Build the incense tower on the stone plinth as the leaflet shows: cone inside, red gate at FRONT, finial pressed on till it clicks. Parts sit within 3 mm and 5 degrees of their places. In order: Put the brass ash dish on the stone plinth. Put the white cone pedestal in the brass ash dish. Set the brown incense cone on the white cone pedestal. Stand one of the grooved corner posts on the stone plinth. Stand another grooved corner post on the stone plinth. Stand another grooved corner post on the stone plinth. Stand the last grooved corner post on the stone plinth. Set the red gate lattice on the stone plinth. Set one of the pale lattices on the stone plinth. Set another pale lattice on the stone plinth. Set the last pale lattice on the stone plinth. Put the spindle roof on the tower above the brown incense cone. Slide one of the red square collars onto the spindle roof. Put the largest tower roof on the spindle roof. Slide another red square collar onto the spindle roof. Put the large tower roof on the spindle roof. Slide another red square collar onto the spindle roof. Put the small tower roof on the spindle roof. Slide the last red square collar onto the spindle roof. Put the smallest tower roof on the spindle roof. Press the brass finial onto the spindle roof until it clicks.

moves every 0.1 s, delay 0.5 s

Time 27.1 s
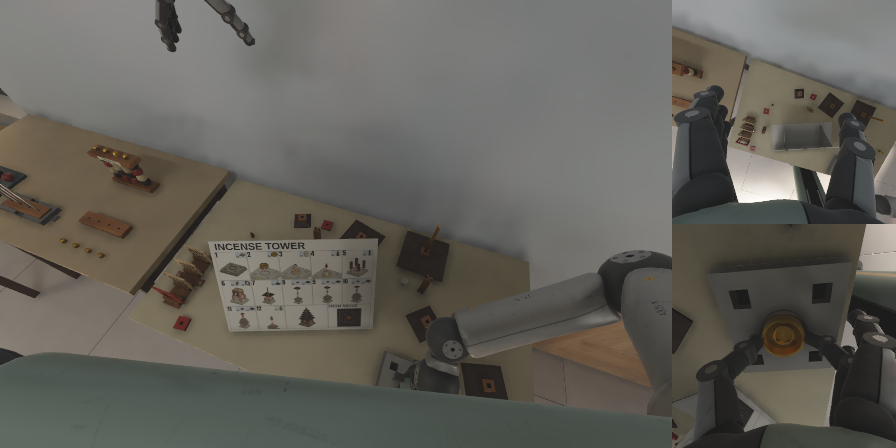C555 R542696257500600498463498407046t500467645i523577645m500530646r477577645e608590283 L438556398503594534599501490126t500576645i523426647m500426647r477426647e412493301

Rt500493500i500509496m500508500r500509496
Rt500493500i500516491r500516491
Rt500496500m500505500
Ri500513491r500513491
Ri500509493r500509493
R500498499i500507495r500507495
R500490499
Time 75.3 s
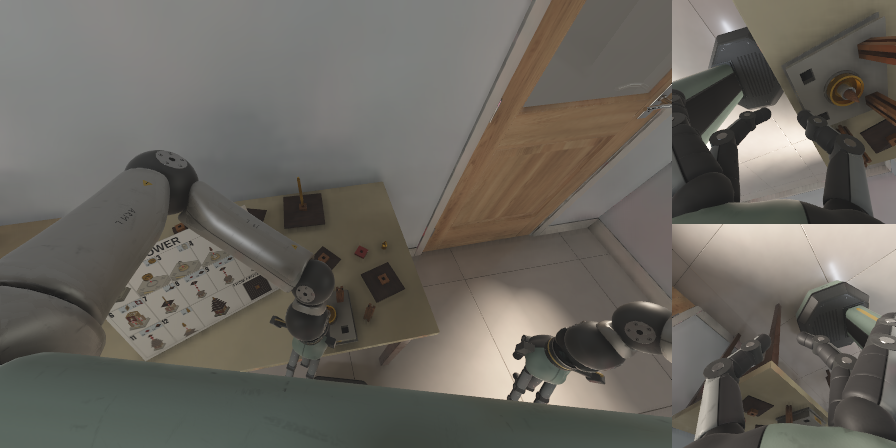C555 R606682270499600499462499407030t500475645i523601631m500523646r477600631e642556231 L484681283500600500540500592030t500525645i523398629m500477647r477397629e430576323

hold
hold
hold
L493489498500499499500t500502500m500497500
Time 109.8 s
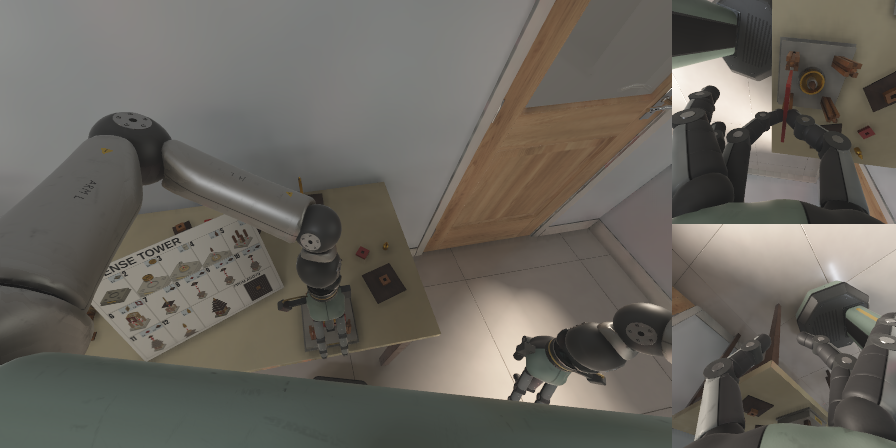C555 R607681269499600499462499407030t500475645i523601631m500523646r477600631e643556229 L494663295506599491486510599000t500510644i523422645m500495646r477420645e427563324

L499501499
L499500499
hold
hold
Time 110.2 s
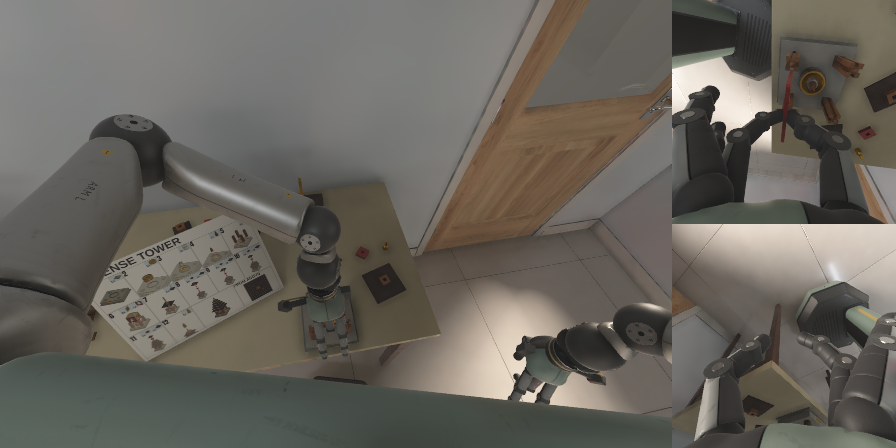C555 R607682269499600499462499407030t500475645i523601631m500523646r477600631e642556229 L493664295506599491486510599000t500510644i523422645m500495646r477420645e426563324

hold
hold
L497500499
hold
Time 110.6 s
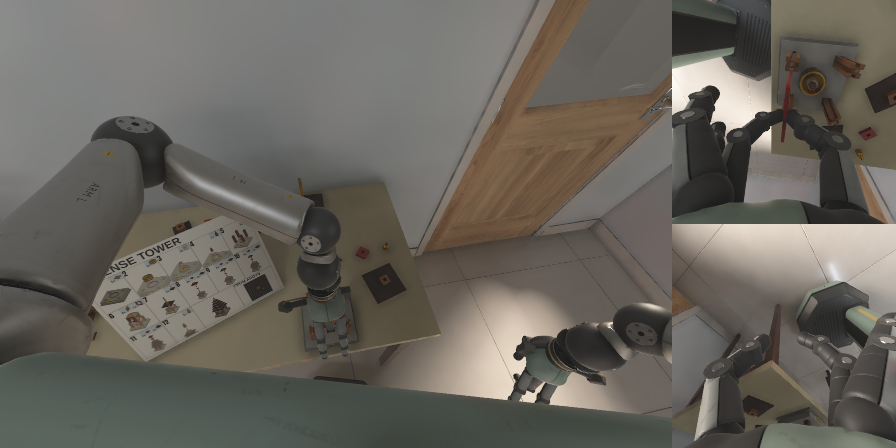C555 R607681269499600499462499407030t500475645i523601631m500523646r477600631e642556229 L494665295506599491486510599000t500510644i523422645m500495646r477420645e427564324

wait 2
L499509499
L499519499
L498525499
L499526499
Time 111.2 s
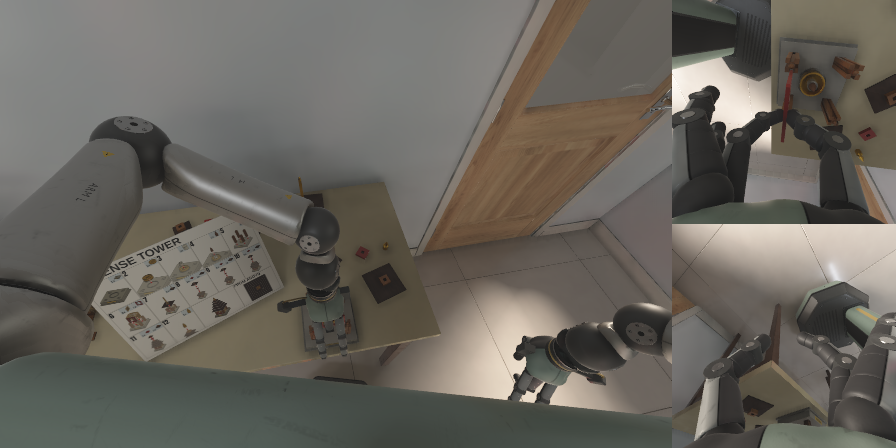C555 R607681269499600499462499407030t500475645i523601631m500523646r477600631e642556229 L493665295506599491486509599000t500510644i523422645m500495646r477420645e426564324

L499525499
L500522499
L499517499
L499511499
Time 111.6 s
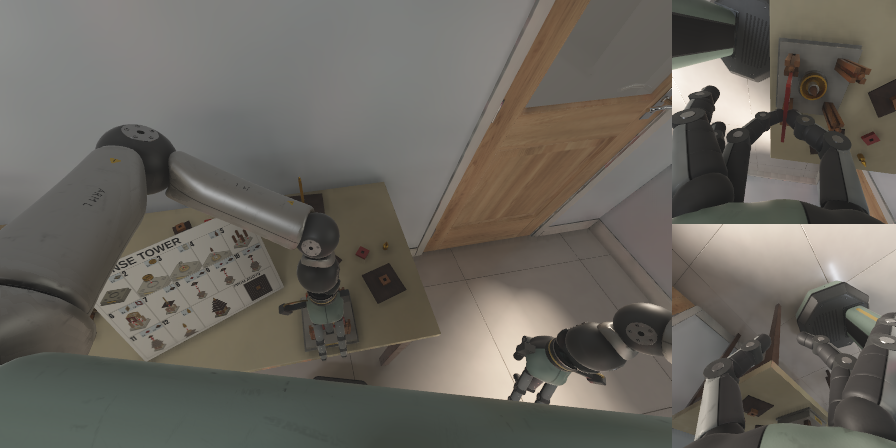C555 R607681269499600499462499407030t500475645i523601631m500523646r477600631e642556229 L493671295505599491486510599000t500510644i523422645m500495646r477420645e426567324

L499505499
hold
hold
Lt500485493m500523488
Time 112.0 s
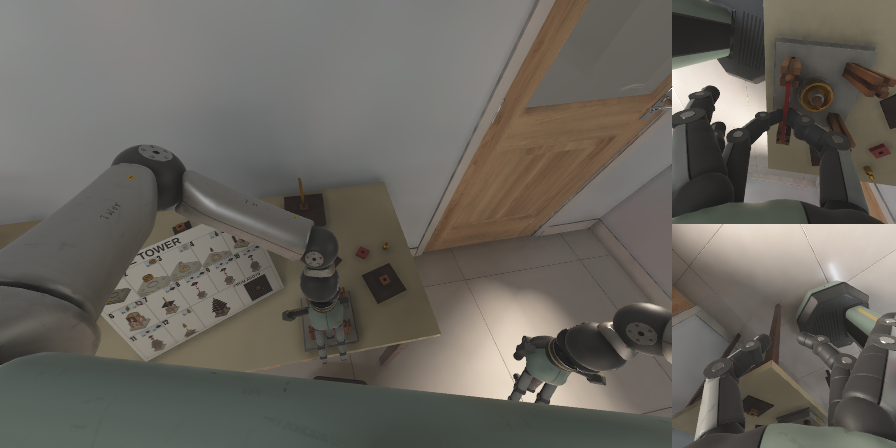C555 R607681269499600499462499407030t500475645i523601631m500523646r477600631e642556229 L493681294505599491486510598000t500510644i523422645m500495646r477420645e427574322

Lt500495498m500508497
Lt500501500m500500501
Lm500500499
Lt500501500m500500499
Lt500501500m500500499
Lt500503500i500498499m500497500r500499499
Lt500508500i500491496m500491500r500492495
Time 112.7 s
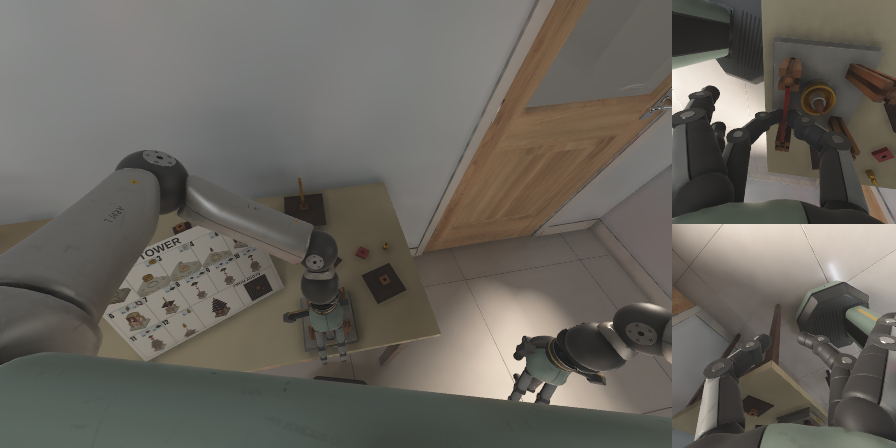C555 R607682269499600499462499407030t500475645i523601631m500523646r477600631e642556229 L493683294505599491486510599000t500511644i523422645m500494647r477420645e428576321

Lt500511500i500486493m500487500r500486492
Lt500508500i500483490m500491500r500486492
Lt500504500i500485490r500487491
Li500488491r500492494
L499498499t500499500
L499489499i500496496e501491503
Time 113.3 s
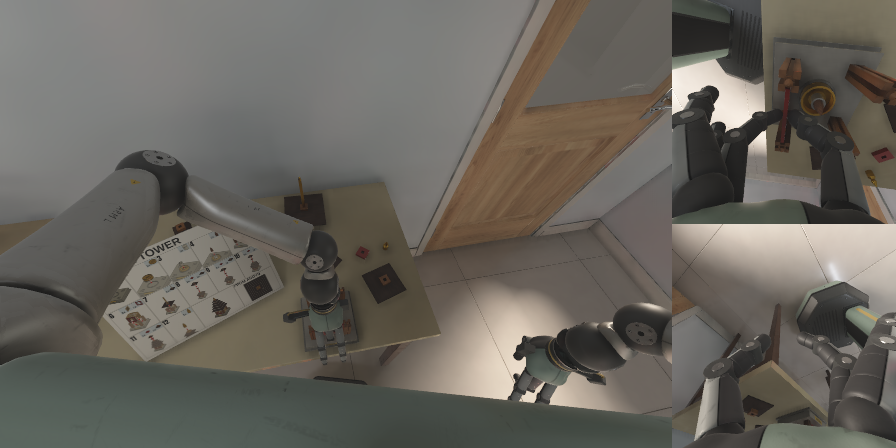C555 R607681269499600499462499407030t500475645i523601631m500523646r477600631e642556229 L493684294505599491486510599007t500514645i523420644m500490647r477419644e428576321

L497480498i500498498r500496496e498484505
L484477495r500496497
L467481492
L451487489r500496496
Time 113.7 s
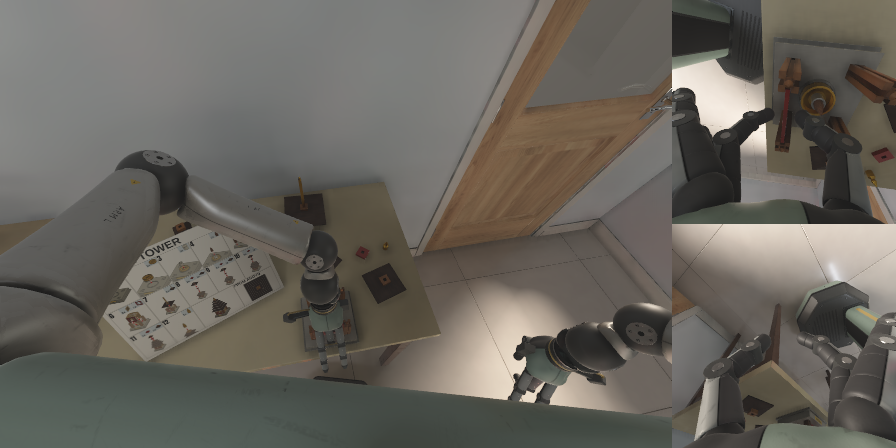C555 R607681269499600499462499407030t500475645i523601631m500523646r477600631e642556229 L493684294505599491486510599023t500522645i523402633m500481647r477404635e428576321

L441492486500500501500r500498498
L438495485
L438496485e440487472
L439496485e437489462
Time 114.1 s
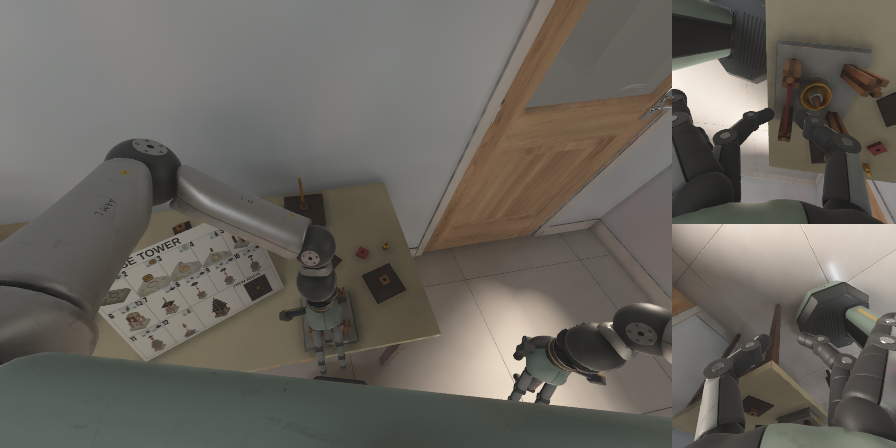C555 R607682269499600499462499407030t500475645i523601631m500523646r477600631e642556229 L490677294506599491486509599022t500521645i523398630m500481647r477401632e424571322

L440495486e434494448
L438496485500499501500
L437496485
L438496485e451486424
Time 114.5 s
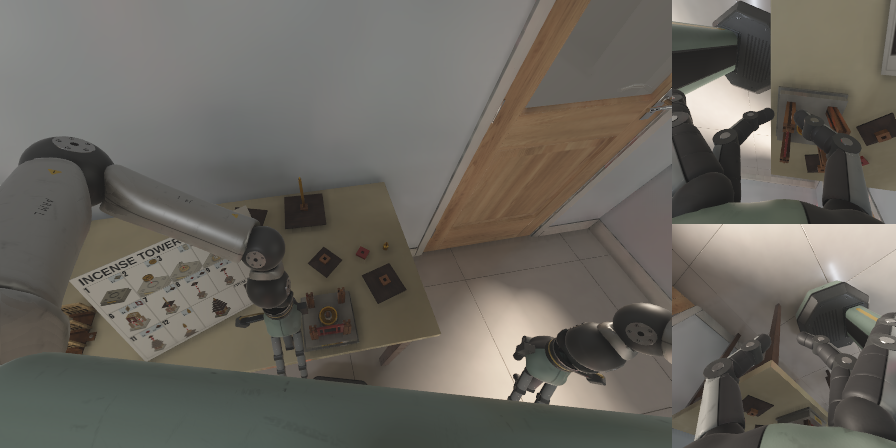C555 R607681269499600499462499407030t500475645i523601631m500523646r477600631e643556229 L467673289505600491486509599022t500521645i523398629m500481647r477397629e402566316

L438495486
L437495487500500501500
L438495490
L437495494
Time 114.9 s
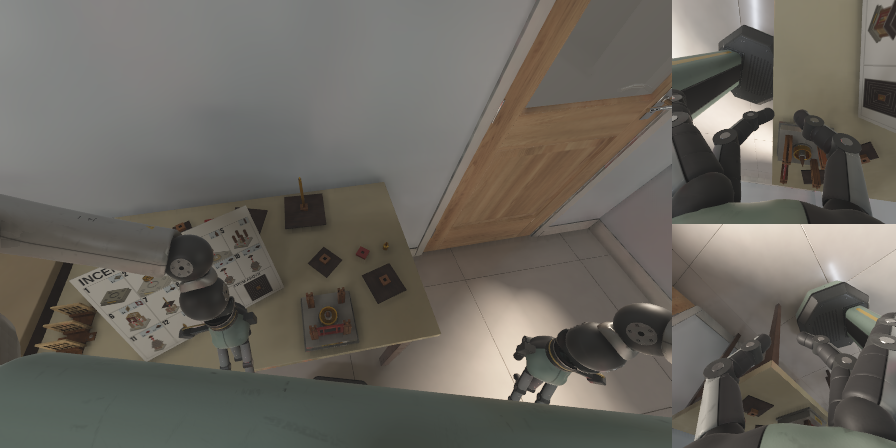C555 R607682269499600499462499407030t500475645i523601631m500523646r477600631e643556229 L441671283504600491485509598022t500521645i523398629m500481647r477397629e373562295

L438495498501500501500
L438495503e500491457
L438494506500499501500e502496468
L439494508e502499480
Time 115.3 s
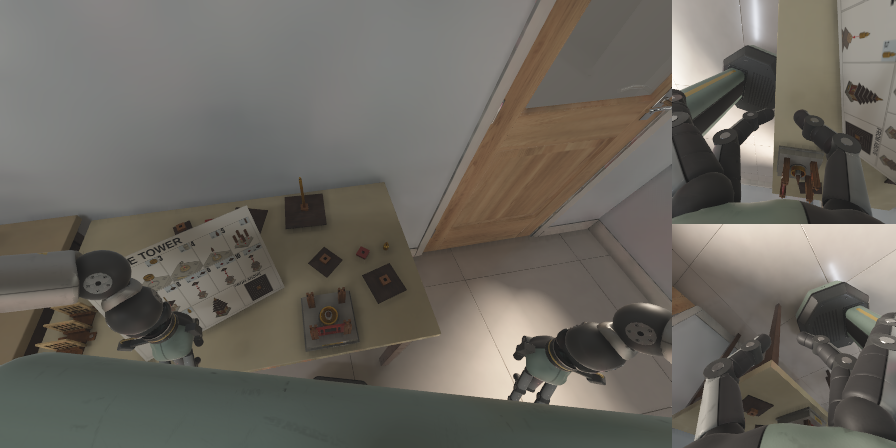C555 R607682269499600499462499407030t500475645i523601631m500523646r477600631e643556230 L414669278504600491485509598022t500521645i523398629m500481647r477397629e355555261

L438494508500500501500
L438494507
L439494507
L439494507501500502500
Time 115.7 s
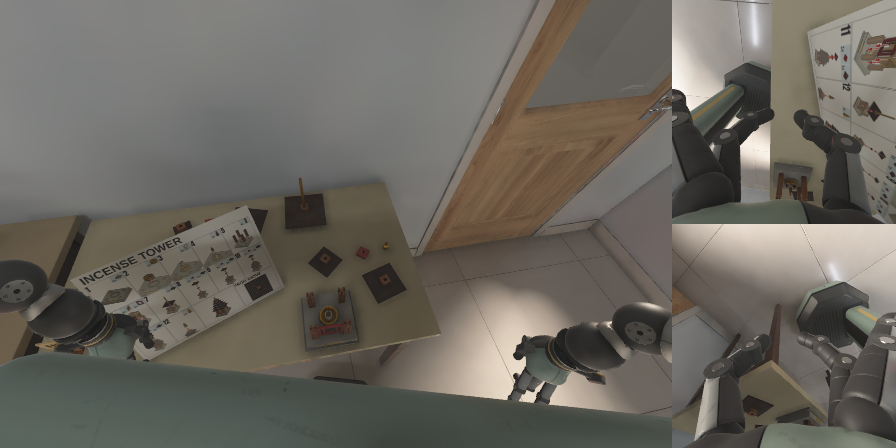C555 R607682269499600499462499407030t500475645i523601631m500523646r477600631e643556230 L387667277503600491484509598022t500521645i523398629m500481647r477397629e352549236

L440494507e499503510
L439494507e498505516
L438496507500499501500e499505525
L441504507
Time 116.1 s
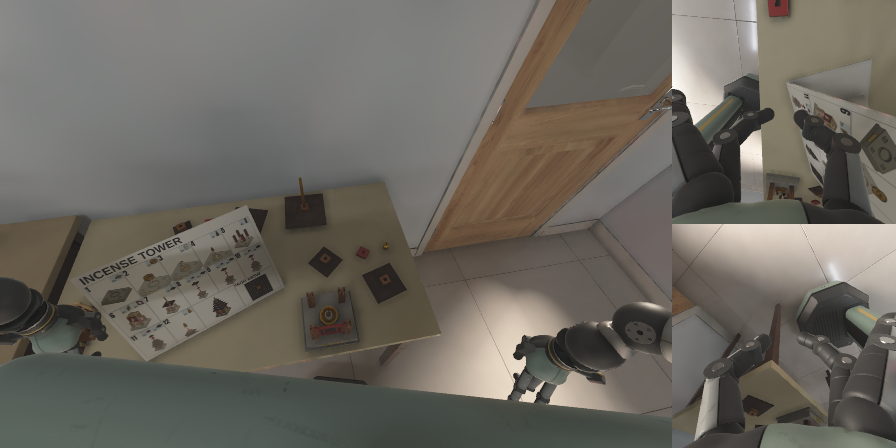C555 R607681269499600499462499407030t500475645i523601631m500523646r477600631e643556230 L360664281503600491484510598022t500521645i523398629m500481647r477397629e353547230

L448516506
L466533504
L486545501
L497540498
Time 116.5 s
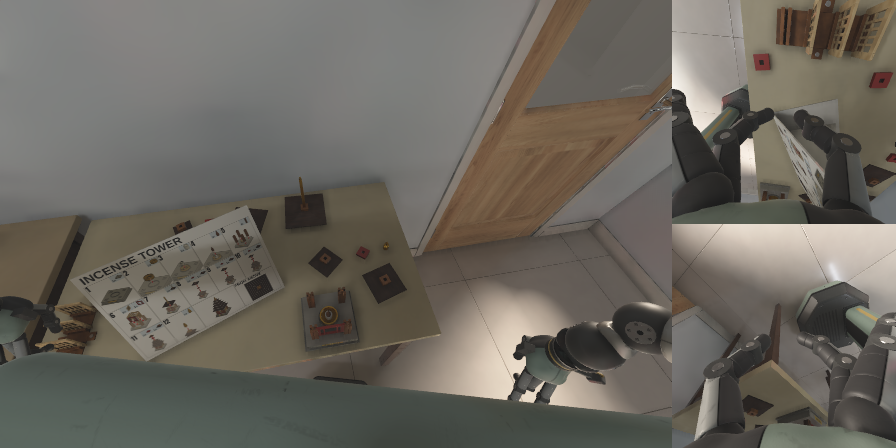C555 R607681269499600499462499407030t500475645i523601631m500523646r477600631e643556230 L333662285502600491484509598022t500521645i523398629m500481647r477397629e352548235

L501527497
L501514497
L501504498
hold
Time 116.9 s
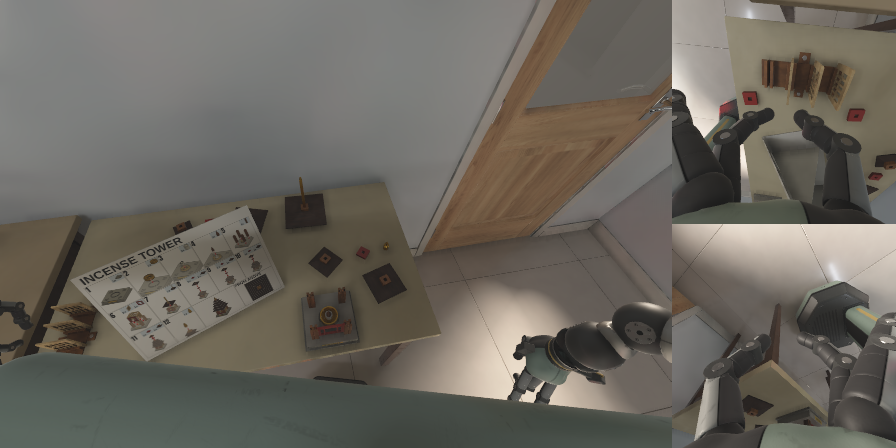C555 R607682269500600499462499407030t500475645i523601631m500523646r477600631e643556230 L312670288502600491483510598022t500521645i523398629m500481647r477397629e354552253

hold
hold
hold
L501499499
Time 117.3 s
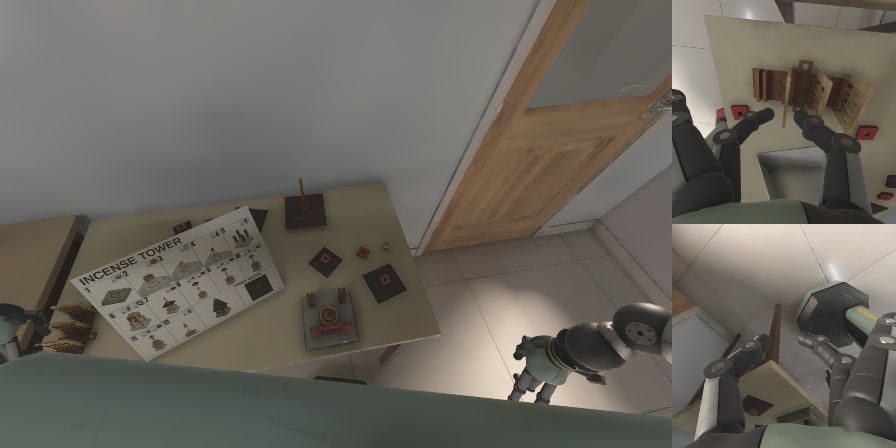C555 R607682269499600499462499407030t500475645i523601631m500523646r477600631e643556230 L311683288501600491483509598022t500521645i523398629m500481647r477397629e356558261

L502499500
hold
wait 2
L500506498t500497500m500504500
L500514498t500496500m500505500
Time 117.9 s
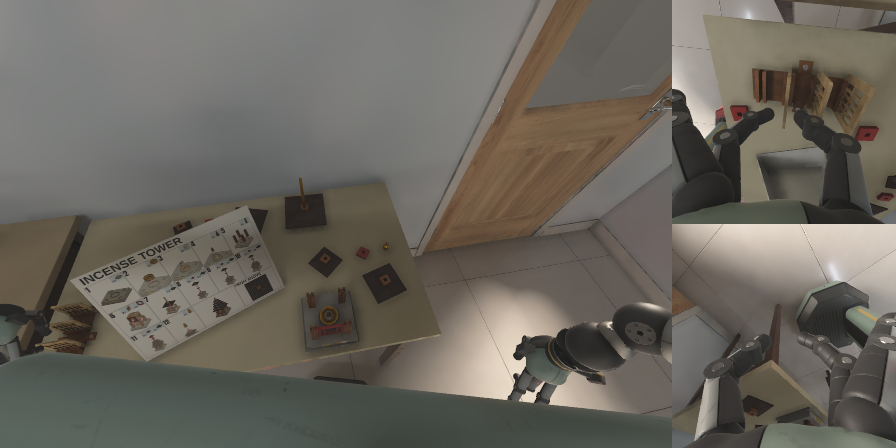C555 R607682269499600499462499407030t500475645i523601631m500523646r477600631e643556230 L311683288501600491483509598022t500521645i523398629m500481647r477397629e356558261

L501515499m500505500
L501513499t500496500m500505500
L501507499t500496500m500505500
Lt500496500m500505500
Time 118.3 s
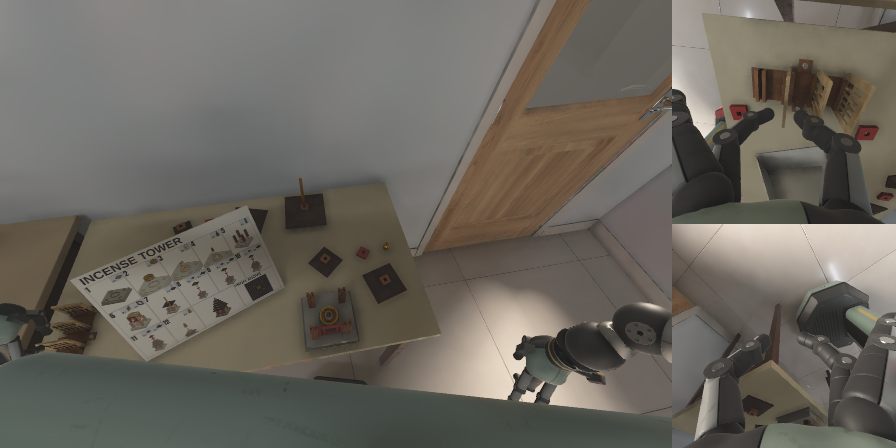C555 R607682269499600499462499407030t500475645i523601631m500523646r477600631e643556230 L311683288501600491483509598022t500521645i523398629m500481647r477397629e356558261

Lt500496500m500505500
Lt500496501m500505500
Lt500496501m500505500
Lt500496500m500505500
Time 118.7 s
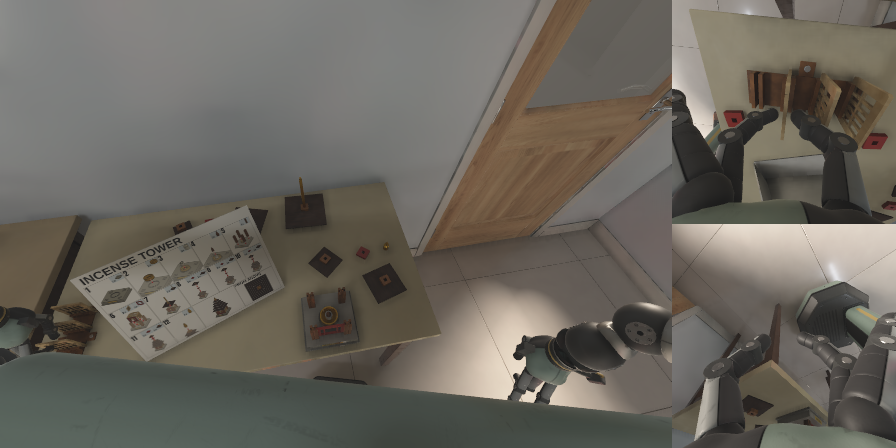C555 R607682269499600499462499407030t500475645i523601631m500523646r477600631e643556230 L311690287501600491483509598013t500517645i523398629m500486647r477397629e357562264

Lt500497498m500506497
Lt500489494i500504504m500518490r500505504
Lt500482490i500506505m500528482r500506505
Lt500480489m500529481r500506505
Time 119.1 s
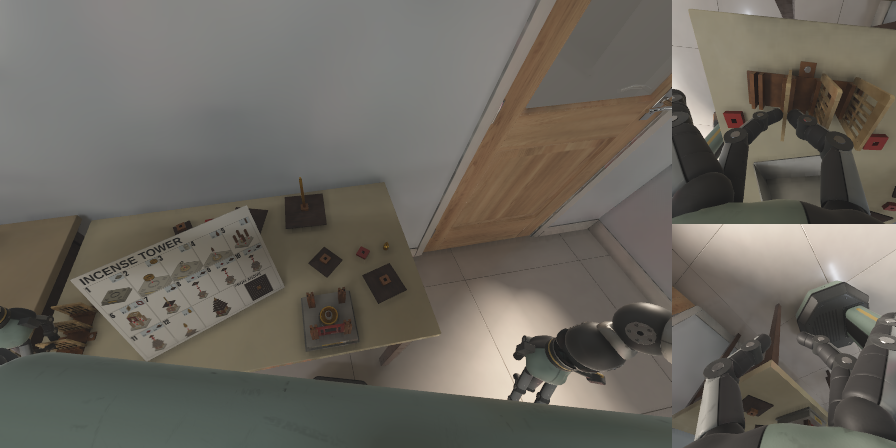C555 R607682269499600499462499407030t500475645i523601631m500523646r477600631e643556230 L311690288501600491483509598003t500513645i523398629m500492647r477397629e357563265

L500498499i500506505m500529482r500506505
L501493499t500481490i500506505r500506505
L501487499i500507505r500507505
L500483499r500507504
L500482499r500507504
